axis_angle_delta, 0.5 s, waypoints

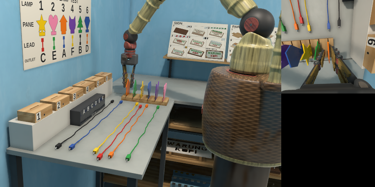R 645 -315 92, 0 0 -100, 100 -1 0, 22. Base. Camera 206 1171 471, 23 -94 -27, -97 -25 6

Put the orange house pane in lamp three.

position: 0.0 0.0 0.0; rotation: -0.98 -0.21 -0.03 0.2; gripper: 0.0
